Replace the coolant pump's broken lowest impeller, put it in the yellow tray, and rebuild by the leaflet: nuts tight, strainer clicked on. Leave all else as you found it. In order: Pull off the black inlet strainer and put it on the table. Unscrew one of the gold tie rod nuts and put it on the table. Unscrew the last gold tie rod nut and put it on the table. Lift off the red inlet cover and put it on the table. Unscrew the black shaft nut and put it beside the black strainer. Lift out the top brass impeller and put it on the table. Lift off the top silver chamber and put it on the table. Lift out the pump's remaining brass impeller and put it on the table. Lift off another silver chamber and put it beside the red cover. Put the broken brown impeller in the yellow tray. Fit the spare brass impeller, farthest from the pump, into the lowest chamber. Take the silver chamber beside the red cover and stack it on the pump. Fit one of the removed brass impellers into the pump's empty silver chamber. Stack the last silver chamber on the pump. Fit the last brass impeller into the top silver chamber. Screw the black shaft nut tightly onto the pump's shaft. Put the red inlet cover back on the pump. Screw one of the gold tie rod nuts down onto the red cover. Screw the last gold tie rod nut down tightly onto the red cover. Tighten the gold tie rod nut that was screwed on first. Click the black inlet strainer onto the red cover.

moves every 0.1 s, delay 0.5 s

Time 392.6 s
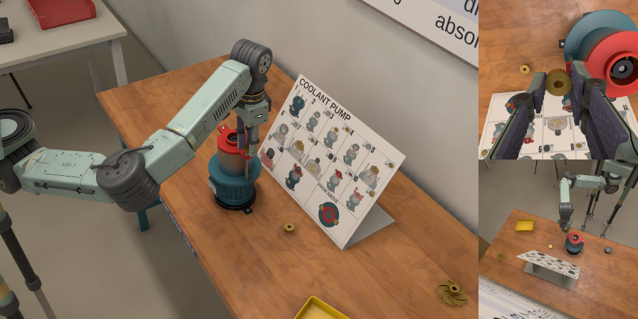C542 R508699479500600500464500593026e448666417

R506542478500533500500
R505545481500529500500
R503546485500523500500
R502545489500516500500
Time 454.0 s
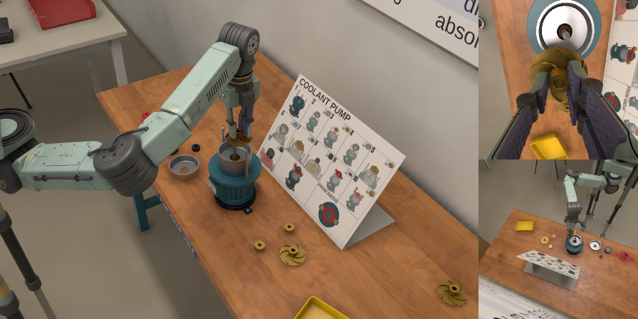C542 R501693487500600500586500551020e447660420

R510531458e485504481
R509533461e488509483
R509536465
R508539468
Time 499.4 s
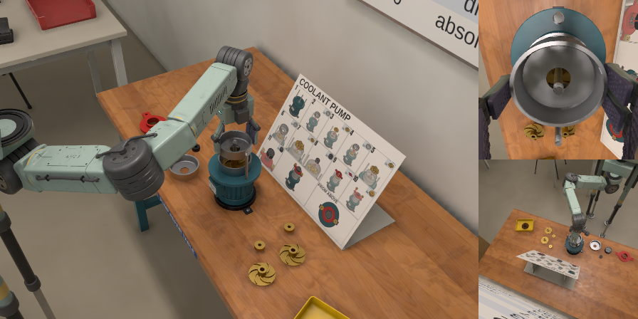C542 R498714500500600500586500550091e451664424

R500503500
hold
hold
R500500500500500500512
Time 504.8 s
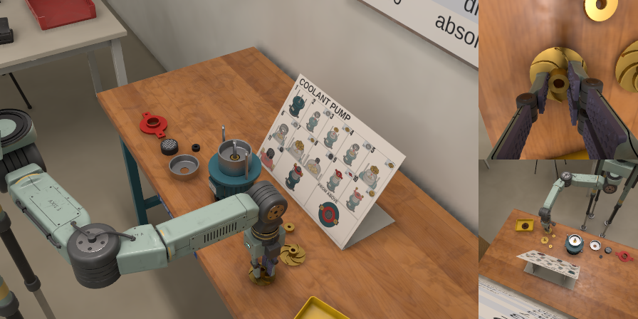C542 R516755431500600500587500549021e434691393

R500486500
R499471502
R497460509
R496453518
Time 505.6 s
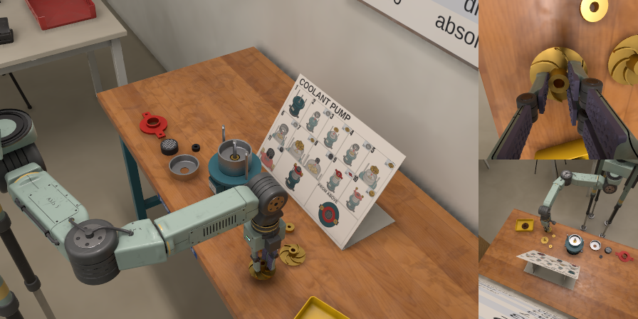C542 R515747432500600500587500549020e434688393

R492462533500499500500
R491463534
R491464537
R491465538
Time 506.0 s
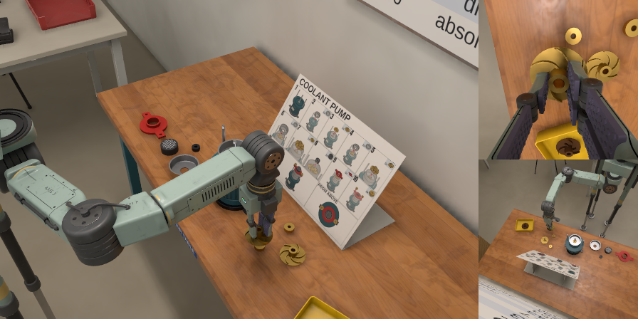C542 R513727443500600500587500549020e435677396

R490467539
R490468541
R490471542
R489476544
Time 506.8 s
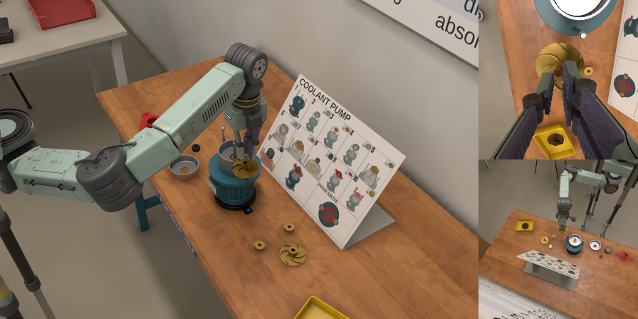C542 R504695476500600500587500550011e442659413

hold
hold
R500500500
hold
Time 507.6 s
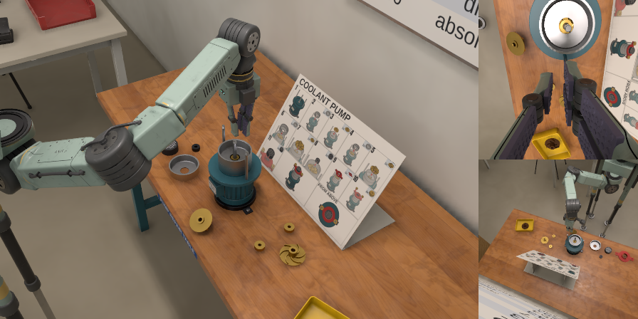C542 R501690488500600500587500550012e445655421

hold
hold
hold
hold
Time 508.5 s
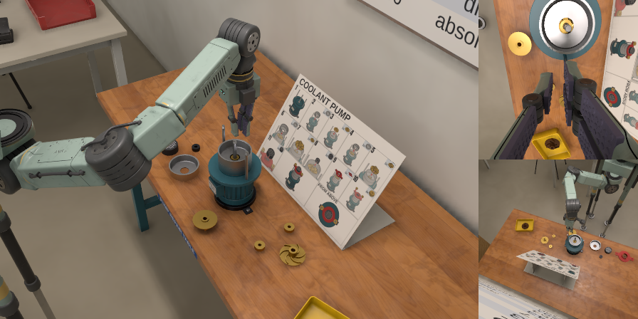C542 R501690488500600500587500550012e445655421

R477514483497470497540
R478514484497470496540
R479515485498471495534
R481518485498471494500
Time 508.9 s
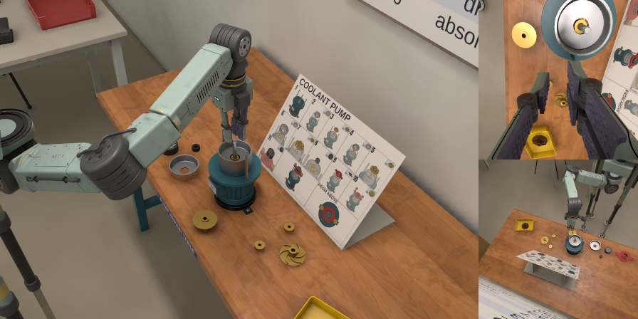C542 R496693484503600498573500568024e443657416

R482522486498472492500
R483526488500472489500
R485530489501473488500
R487534490503474486500
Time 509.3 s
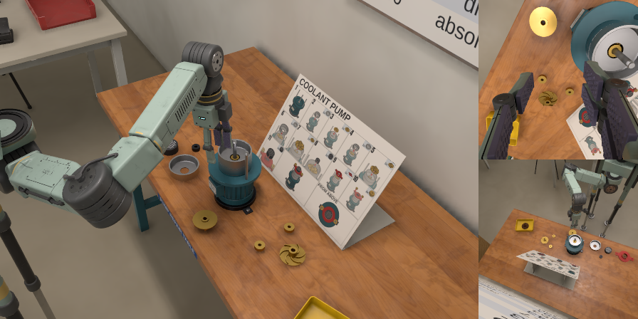C542 R486699477511599496536500593059e437663403

R488538492505476485500
R490542493507477484500
R492542494509478483500
R493539496510481484500
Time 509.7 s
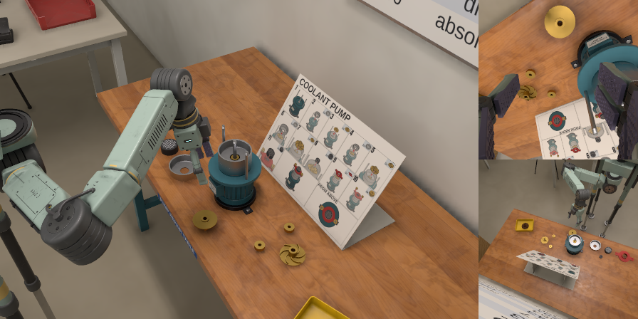C542 R478709471525597502492500600084e428674390

R494536498509484486500
R496526499507489490500
R498517499505493494500
R499508499503496497500
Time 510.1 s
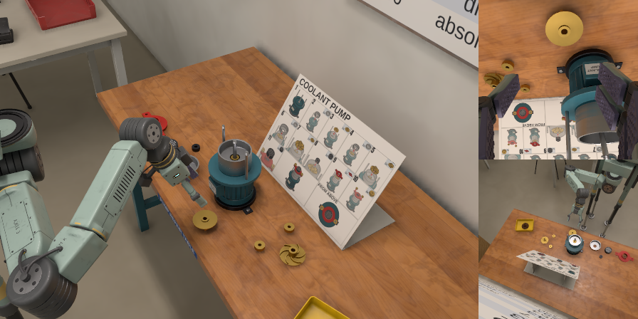C542 R473726467543588522455500589084e409699376

hold
R500501500
hold
R500501500
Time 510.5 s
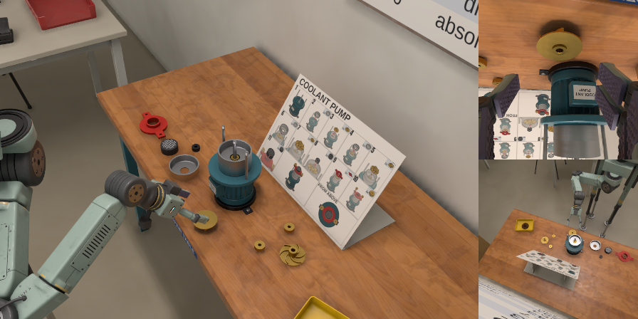C542 R471741466552573544435500576084e382725375

R502505502
R505510504
R506512505
R506512505e507498500
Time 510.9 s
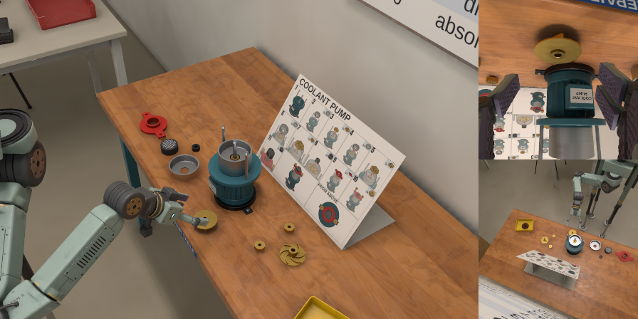C542 R470743466552570548432500574084e378728376

R506512506e508488496
R506512505e507483494
R506512504e508481494
R505512505e510483496
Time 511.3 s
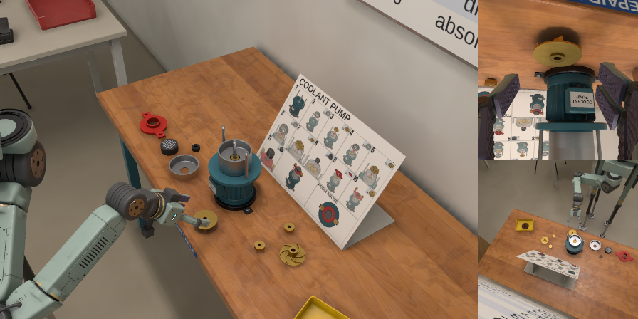C542 R471745467552571548432500574084e379729376

R505511505e510488498
R505510504e509493500
R503506502e505496500
Re501498500
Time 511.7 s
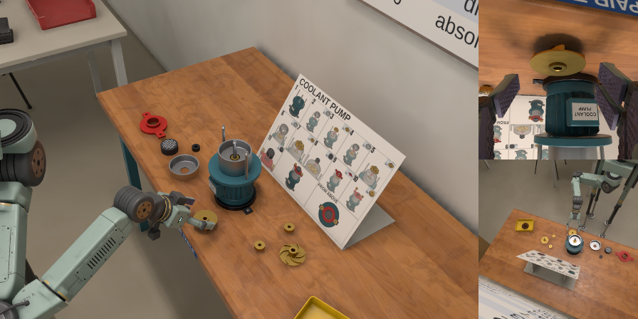C542 R474751469552571548432500574084e382726375

hold
R499499500500500500473
hold
R500500500
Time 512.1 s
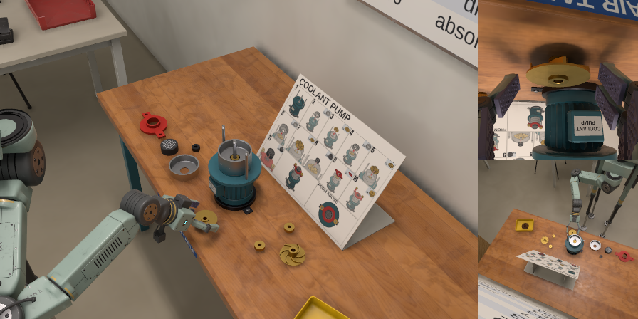C542 R477756471552571548432500574084e386720373

hold
hold
hold
hold
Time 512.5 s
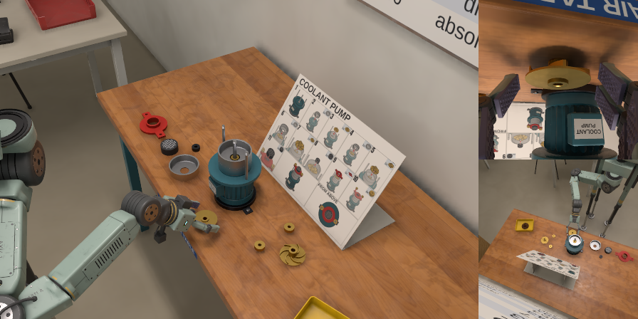C542 R477756471552571548432500574082e386720373

hold
hold
hold
R500487500e507477496
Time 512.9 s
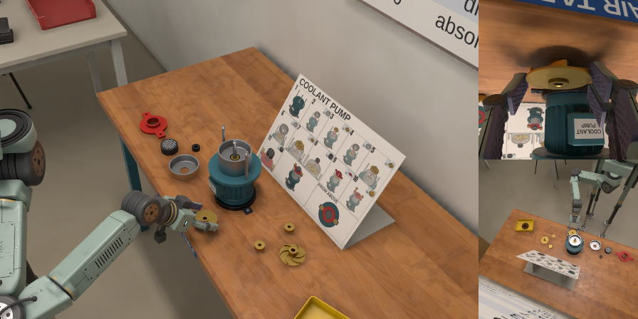C542 R477756471552571548432500574066e386720373

R500473500499500501500e513460493
R500462499495500505500e523451495
R500456499491500510500e534444501
R500456499486500516500e545436509
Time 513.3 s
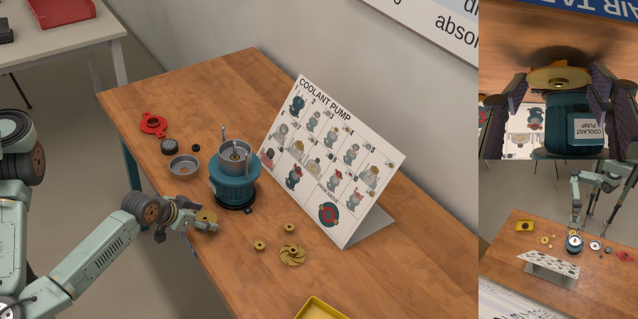C542 R477756471552571548432500574066e386720373

R500457499482500520500e553438519
R499460499481500521500e552442529
R498461500482500521500e545445534
R499461500483500519500e539451536
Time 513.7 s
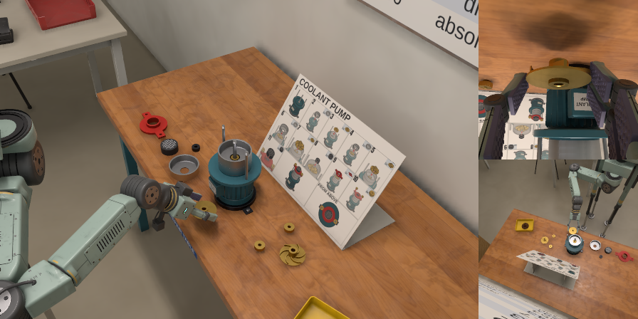C542 R477743471548576544433500574066e392705371

R499469499485500516500
R499477499489500512500
R500485500493500508500e516491517
R500493500496500504500e510501508
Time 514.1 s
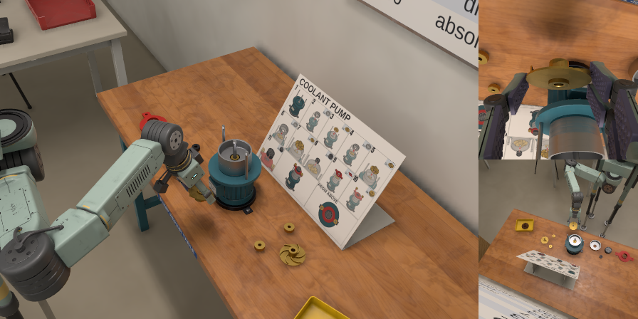C542 R476725470523595521433500574065e412679379

R500498499
hold
hold
hold
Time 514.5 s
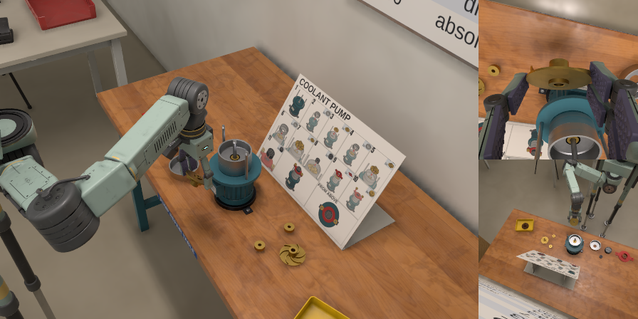C542 R476713470502600502433500574065e426662392

hold
hold
R499500500
hold
hold
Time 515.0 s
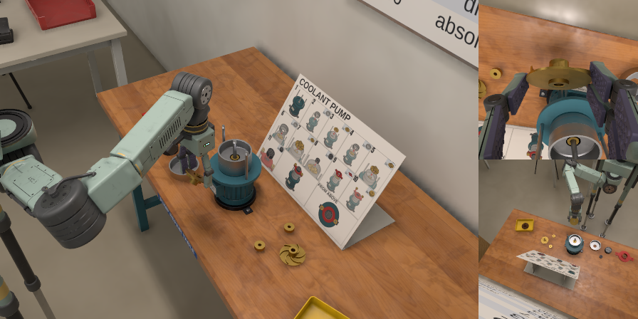C542 R476712470500600500433500574065e428663394

hold
B500501500
B501505500
B501511500
B502517500
B502523500
B503527500
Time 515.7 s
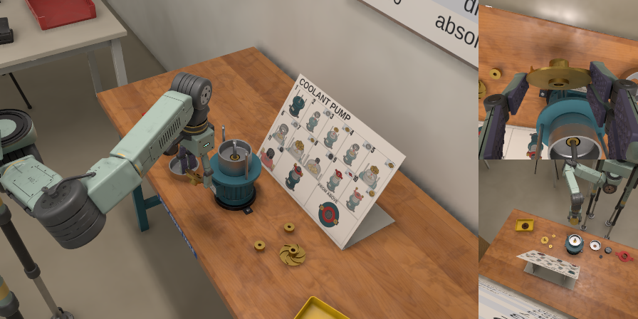C542 R475712470500600500433500574065e428663394

R500500501 B504531500
B504534500
B504537500
B504540500
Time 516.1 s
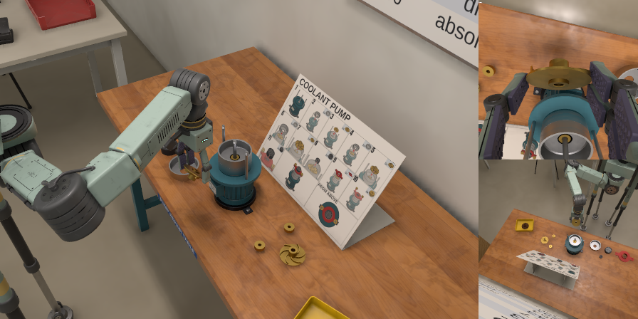C542 R474712476500600500433500574065e427663398

B505541500
B505541500
B504540500
B504539500
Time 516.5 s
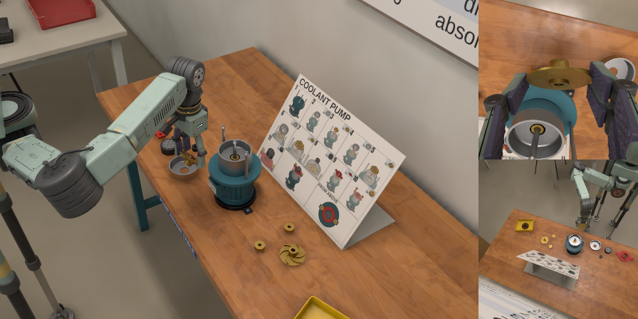C542 R470712489500600500433500574065e423663411

B504537500
B504534500
B504530500
B503527500
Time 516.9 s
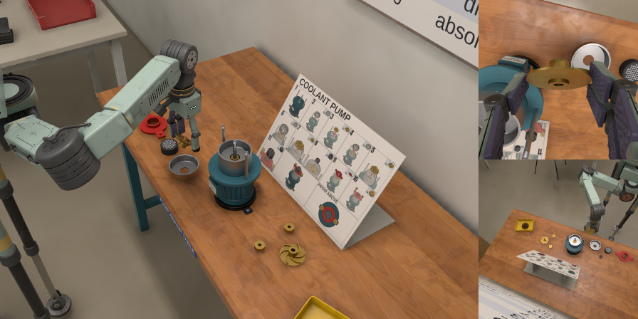C542 R465712507500600500433500574065e418663429

B502522500
B502517500
B501511500
hold
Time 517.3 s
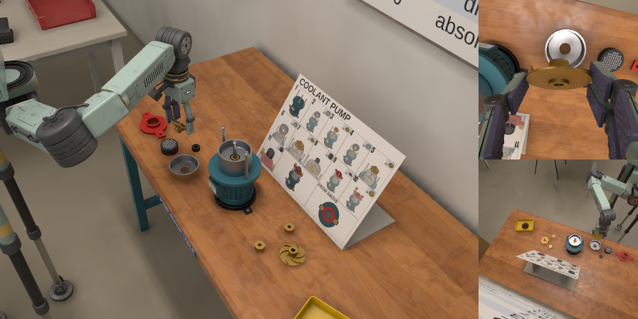C542 R460712522500600500433500574065e413663445

hold
hold
hold
hold
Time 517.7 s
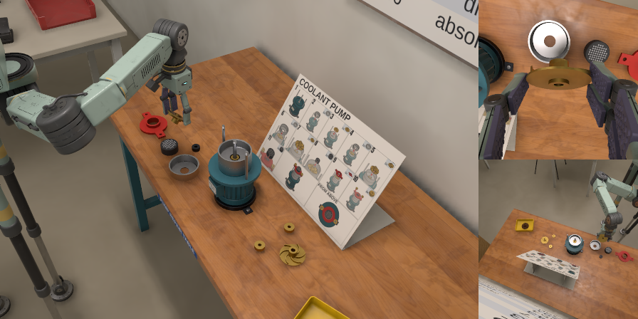C542 R458712531500600500433500574065e410663455

R500499500
hold
hold
R500505511498507503500
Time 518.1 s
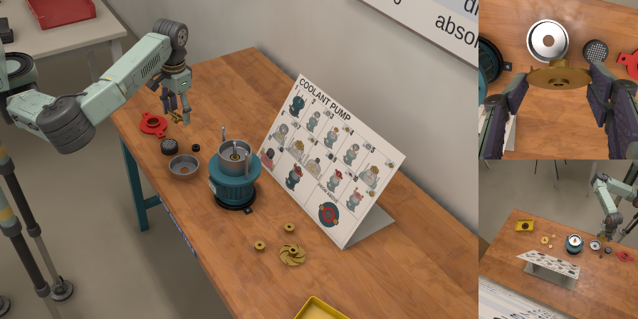C542 R458712531500600500433500574065e410663455

R501510524495515506500
R501515534493520509500
R501517540494525511500
R501518543495527512500
R501518543496526513500
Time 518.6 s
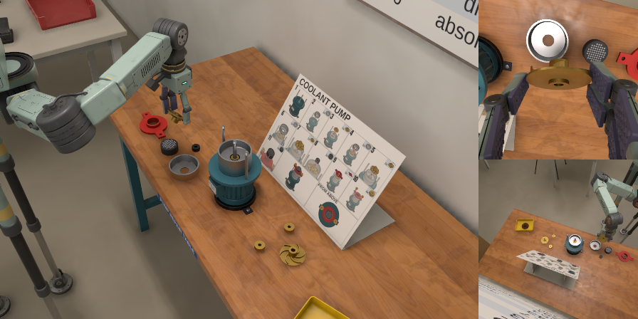C542 R458712532499600499434500575065e410663456

R500518543497526513500
R500518543499526513500e520514532
R501518543501527514500
R502517543502527514500
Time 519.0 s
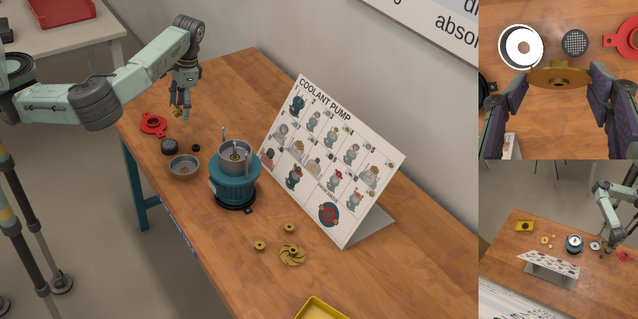C542 R458719548482598493463500593065e423660471

R501518544504527514500
R501519544506526514500
R501519538508523517500
R501518530511518520500
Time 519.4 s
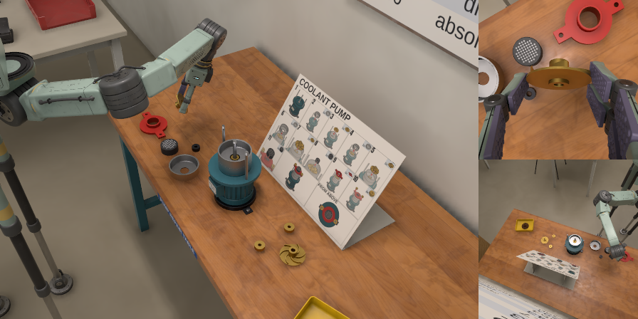C542 R458727567460592500502501600065e434665488

R501518519514512523500
R500517508516506524500
R499515502516502523500e499548507
R499513501514500519500
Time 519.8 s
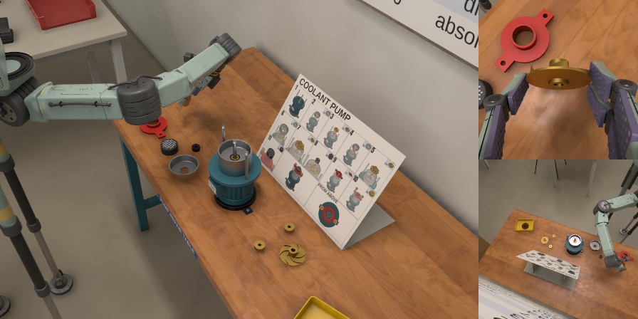C542 R458735586445580524540501591065e440677497

R499512501509500514500
R499512500506500510500
R500512500504500505500
R500511500501500502500
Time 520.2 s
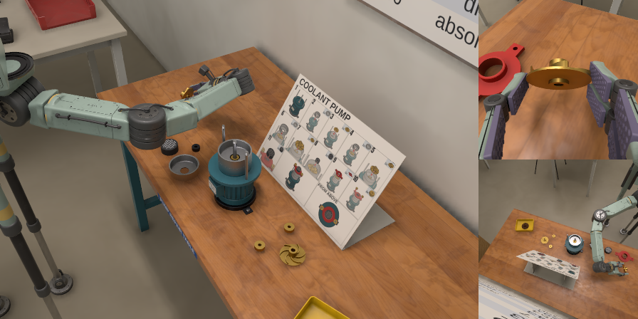C542 R458743593427549547554501584065e442698499

R500510500500500501500
R500510500
R500510500
R500509500
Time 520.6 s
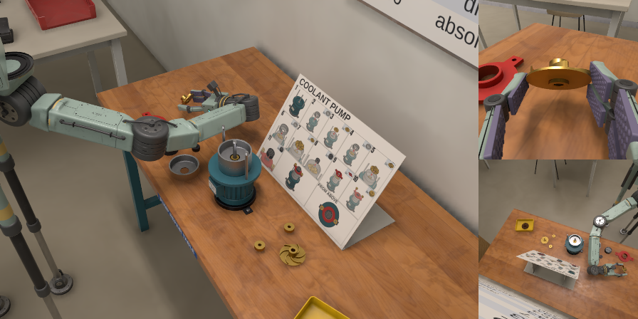C542 R458749594419527552554500584065e441713504

R500506500
hold
hold
R500500500500500499508
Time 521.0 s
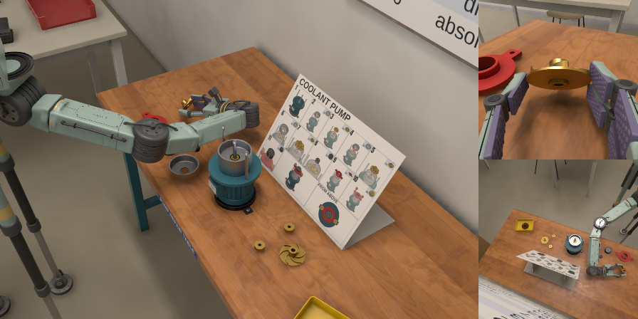C542 R458754594419526552554500584065e440716505

hold
R501501499500500500500
R502501498
R501501499500500500526
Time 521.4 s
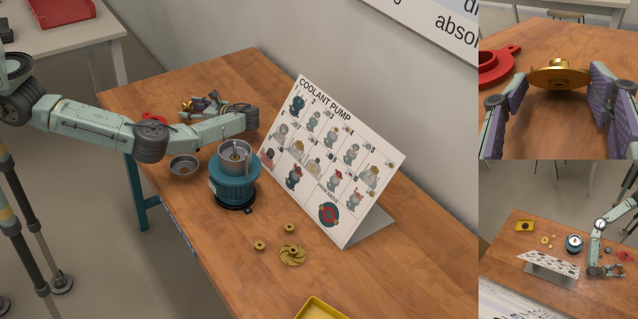C542 R458756594419526552554500584065e440718506

R501501499
hold
R500500500
hold
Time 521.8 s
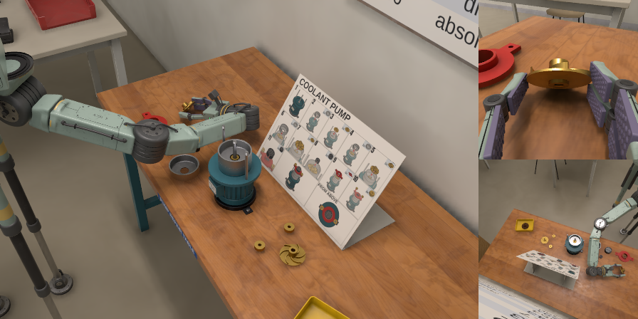C542 R458756593419526552554500584066e440718506

hold
R500494500
R500484500
R500475500499500499500
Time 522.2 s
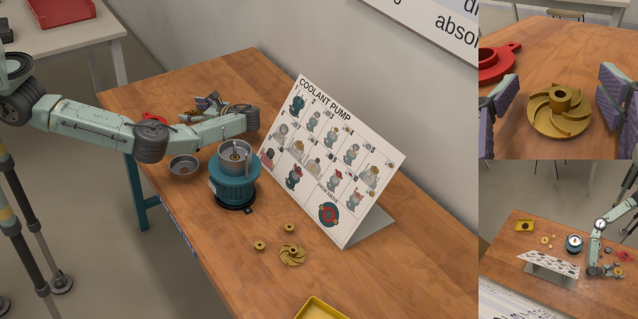C542 R459756593419526552554500584089e440718506

R500471500498500497500e503479490
R499473500495500492500e505470489
R499478500491500486500
R499482501488500481500
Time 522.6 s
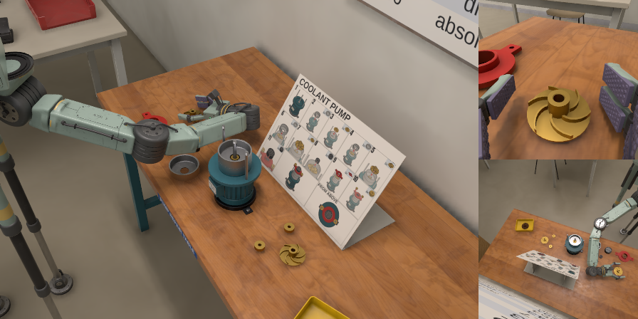C542 R459754593419526552554500584092e440717506

R499484501486500478500
R499485501485500477500
R499485501485500476500
R500488500484500476500
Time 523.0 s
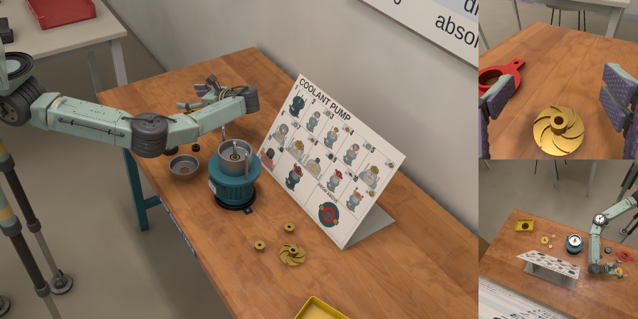C542 R458743593422537550554500584092e441708502

R500493499484500476500e491448507
R501501499485500477500e491456510
R501508499485500477500e494472511
R501511499486500479500e499491510
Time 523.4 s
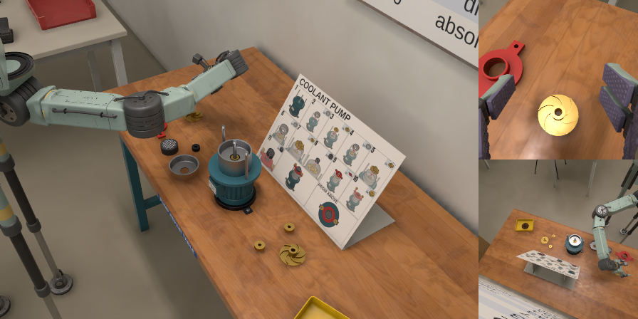C542 R458736594440570538554500584092e442688497

R502511499488500481500e502501508
R502508500491500485500e503503509
R501506500493500489500e503504508
R501504500496500494500
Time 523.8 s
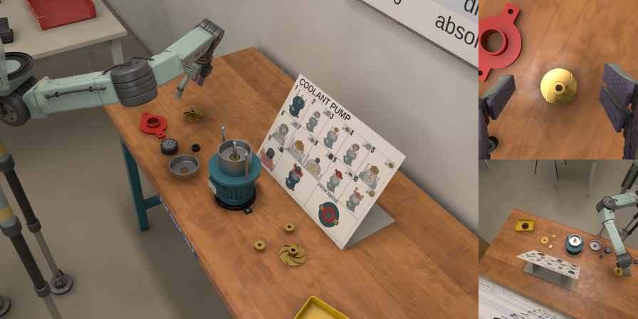C542 R458734593471594519554500584092e438666500

hold
hold
hold
R502512498500499500460
